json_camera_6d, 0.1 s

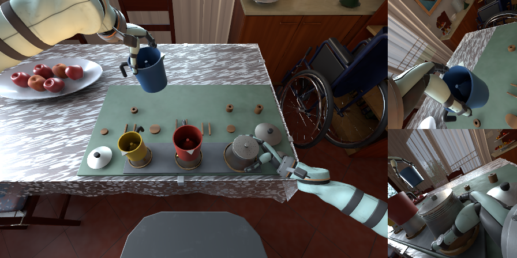R 160 76 541, -97 13 19, -1 -85 52, 81, tips 13 -18 99, 18 95 101, 4 96 101. L -139 -196 469, 2 51 86, -35 81 -47, 81, tips 13 11 103, 18 -94 101, 4 -93 103. Head 0 49. Camera 1319, 0 -52 -85
{"right": {"position": [0.160, 0.076, 0.541], "rotation": [-0.228, -0.508, -0.830, -0.008, -0.852, 0.523], "gripper": 0.081, "thumb": [0.013, -0.018, 0.099], "index": [0.018, 0.095, 0.101], "middle": [0.004, 0.096, 0.101]}, "left": {"position": [-0.139, -0.196, 0.469], "rotation": [0.936, 0.295, -0.195, -0.353, 0.811, -0.467], "gripper": 0.081, "thumb": [0.013, 0.011, 0.103], "index": [0.018, -0.094, 0.101], "middle": [0.004, -0.093, 0.103]}, "head": [0.001, 0.856]}

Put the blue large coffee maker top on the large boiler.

{"right": {"position": [0.160, 0.076, 0.541], "rotation": [-0.228, -0.508, -0.830, -0.007, -0.852, 0.524], "gripper": 0.080, "thumb": [0.013, -0.016, 0.100], "index": [0.018, 0.094, 0.101], "middle": [0.004, 0.095, 0.102]}, "left": {"position": [-0.094, -0.170, 0.450], "rotation": [0.940, 0.275, -0.203, -0.340, 0.818, -0.465], "gripper": 0.077, "thumb": [0.012, -0.011, 0.105], "index": [0.017, -0.073, 0.106], "middle": [0.004, -0.083, 0.104]}, "head": [0.001, 0.856]}
